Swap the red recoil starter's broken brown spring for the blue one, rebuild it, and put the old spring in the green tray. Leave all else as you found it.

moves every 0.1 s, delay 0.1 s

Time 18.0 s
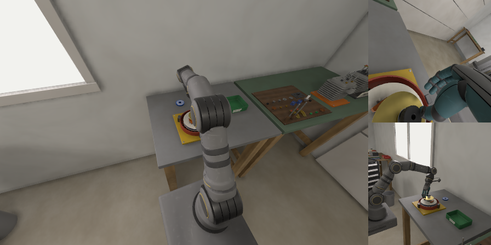C549 R524620369500600500571500429025t509524603i518562605m504562605e518559310

R498502518t509496501
R491501515t506492502
R486501510t502491501
R483500503t499490501
R484499497t497493501
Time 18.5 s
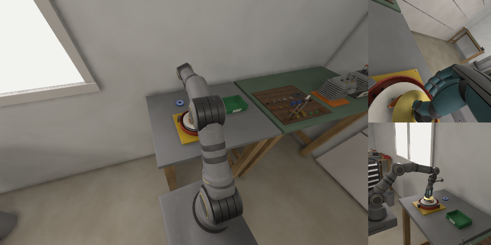C549 R521620374500600500570500429030t520519604i518562605m504562605e516563314

R487499491t495494501
R491500486t493496500
R498500484t491499500
R504500484t491503499
R510499487t493506499
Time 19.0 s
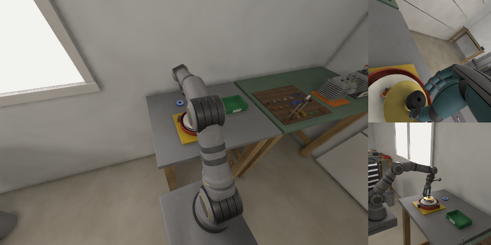C549 R518620369500600501570500429041t513509605i518562605m504562605e516560311

R514499491t496508499
R517499498t500509499
R517499504t503509499
R515499511t506508500e507504508
R511500515t509506500
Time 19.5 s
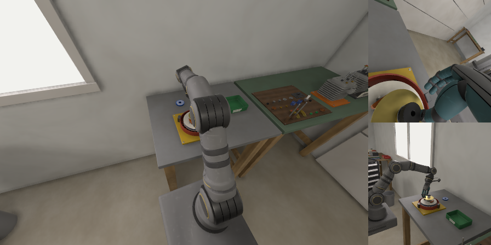C549 R523620368500600500571500429029t504520603i518562605m504562605e518559310

R505500518t511501501
R497502518t511496502
R490502514t508491502
R485501509t504489502
R483501502t500488502
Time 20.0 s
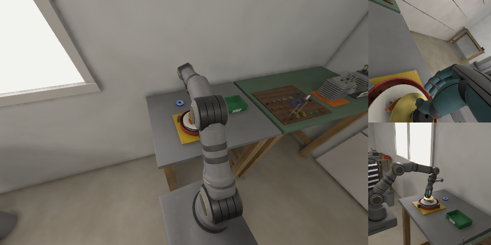C549 R522620374500600500570500429026t519524603i518562605m504562605e517563314

R483500496t497489502
R487500490t495491501
R492500485t493494501
R499500484t491498500
R505499484t492502500
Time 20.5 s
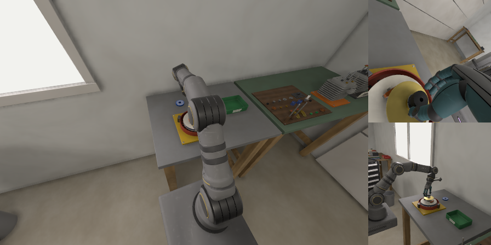C549 R518620370500600500570500429041t516508605i518562605m504562605e516561312

R511499488t493506499
R516499493t497507499
R518499500t500508499
R520499504t503509500
R519500503t507508500
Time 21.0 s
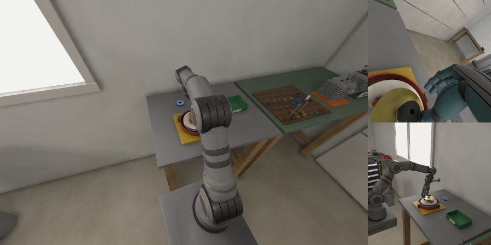C549 R523620367500600500571500429035t503515604i518562605m504562605e518558309

R517501503t510506501
R511501512t510502501
R504501522t505499500
R493500528t501497500
R483500525t499497500
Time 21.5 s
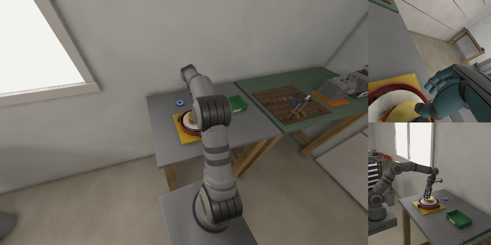C549 R526620373500600500570500429030t514519604i518562605m504562605e518562313

R475500512
R472500500
R479500494
hold
hold
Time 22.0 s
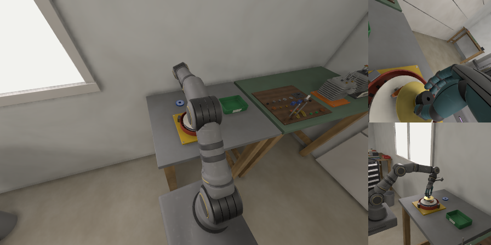C549 R517620375500600500570500429032t513518604i518562605m504562605e515565316

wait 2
R500499500500499500500t500505500i500495500m500495500
R500499500500498500500
R500499500500496501500i500495500m500495500
R501500500500494501500t500499500i500495500m500495500
R501500500500490500500i500499500m500495500
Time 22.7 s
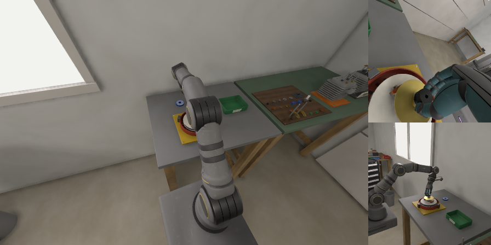C549 R517620375500600500572500431024t513521605i518557605m504557605e515564315

R501500500500483500500m500495500
R500499501500471500500t500502500i500498500m500500499
R500499501500458500500t500508499i500494499m500499499
R500499501500446500500t500512498i500491498m500498499
R500499501500438500500t500512497i500491497m500496499
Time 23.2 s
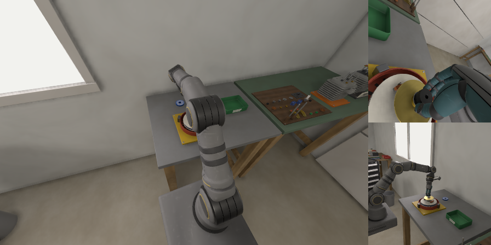C549 R517620375499600500593501462021t513521605i518556606m503554605e515557307

R500499501500434500500t501513496i499490497m500495498
R500499500500433499500
R500499500500433499500t502515496i499489497
R499498500500433500500t502517495i500488496m501495498
R499498500500433500500t502519494i500486495m501494498
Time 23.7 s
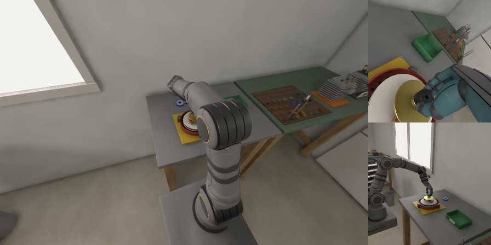C549 R517620375500600499585500553020t513522604i517555605m503553605e523548287

R499498500500434500500
R499499500501440500500t502518494
R499499500501446500500
R499499500501452501500
R500499501500454501500
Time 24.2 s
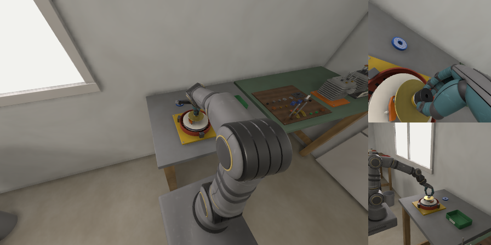C549 R517620374501600499513501599019t512524604i518556605m504554605e528546276

R500499501500455501500
R500499501500454501500
R499498501501448501500
R499498501501441501500
R499498500501435502500
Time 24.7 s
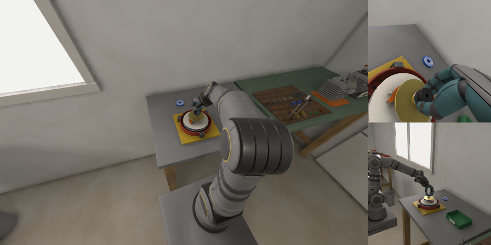C549 R517620374502600499448502586019t512524604i518556605m504554605e528546282

R499498500500436502500t503516495i499485495m500492497
R499498500500453502500
hold
R499500501500490501500
Rt502512497i499490497m500496498
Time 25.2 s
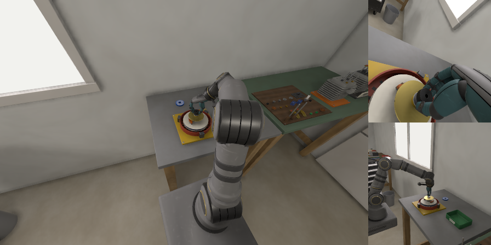C549 R517619374501600500406500534019t514523604i518555605m503553605e527550295

R500500501
Rt501512497
R499494499m501497499
R496483498
R484477492
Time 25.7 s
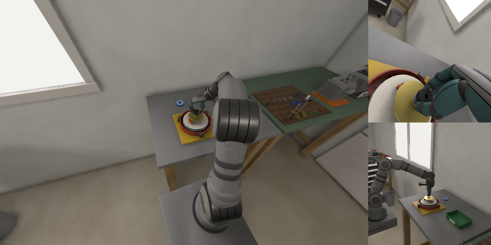C549 R517619374500600500406500533020t514522604i518555605m503553604e527550295

R465479483
R449487475
R439497470
R437508468t500514496
R437518468t500516495i500488496m500496498
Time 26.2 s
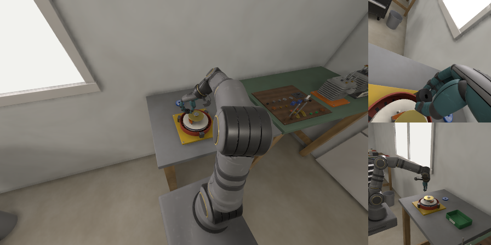C549 R500613366500600500406500533020t514522604i518555605m504553605e526547284

R443530471t501518495i500487496m500495498
R450543475t501514496i499489497m500496498
R462554481t501512497i499491498
R474560487t501514496i499489497
R486556492t502516495i499488496m500495498
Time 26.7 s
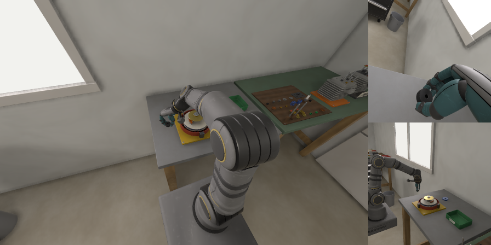C549 R478629355500600500405500533019t513522604i518555605m503553604e524547284

R494547496t502517495i499487496
R499532499
R500517500t501511497i500491497m501497499
hold
hold
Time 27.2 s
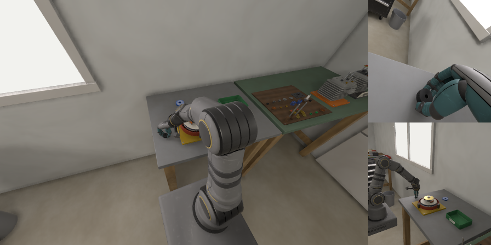C549 R476644354500600500406500533020t513522604i518555605m503553604e521549290

R501500501t501512497
hold
Rt501509498i499494499m500498500
R500499501t500503500i500498500m500499500
Rt500499500i500501500m500501500
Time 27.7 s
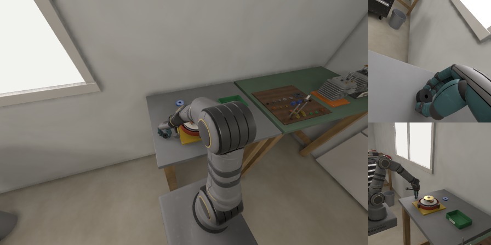C549 R476644354500600500406500533020t513522604i518555605m504553605e521549290

R500498500t500499500
R500497500t500498500i500502500m500502500
R500492500t500498500i500502500m500503500
R500486500t500495500i500506500m500507500
R501481501i500506500m500508500
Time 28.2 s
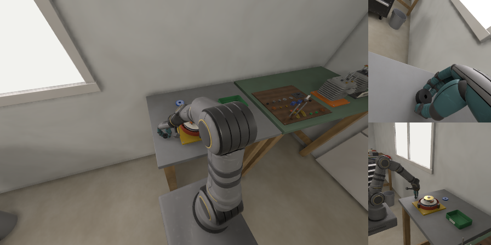C549 R476643354500600500406500533026t513519605i518558605m504556605e521548289

R501478501
R501484501
Ri500501500
R500497500m500501500
hold
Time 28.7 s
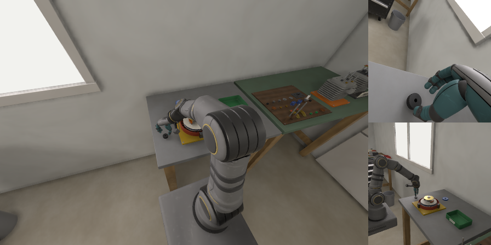C549 R476636354500600500406500533036t513515605i518564605m504563605e523547286

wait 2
Rt500499500i500502500m500499500
Rt500494501i499508501m500492497
Rt500485501i497516501m500479483
Rt500479499i496521498m501474466
Rt500481498i496517497m502483467
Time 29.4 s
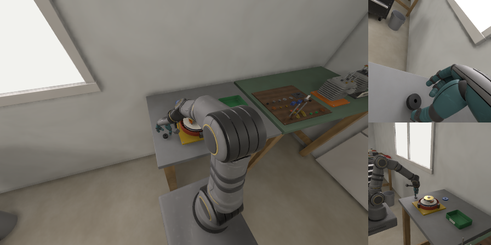C549 R476636354500600500406500533047t513501606i515579606m504543588e523547286

Rm501494476
Rm500498491
Rm500499495
Rm500500497
hold
hold
